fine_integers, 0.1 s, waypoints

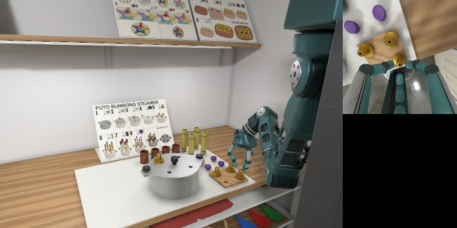R 468 -1 84, -1 0 -100, -44 -90 0, 30, tips 0 -24 152, 20 11 152, -20 12 152. Base. Camera -419 351 573, 96 -4 -28, -4 -100 2
46789,-96,8376,-30614,7011,92,3021,0,-2366,15231,1990,1149,15205,-2042,1179,15243,0,0,0

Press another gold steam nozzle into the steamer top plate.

46729,-89,6425,-30615,7012,93,3046,0,-2244,15207,1947,1151,15188,-2004,1170,15244,0,1,-2
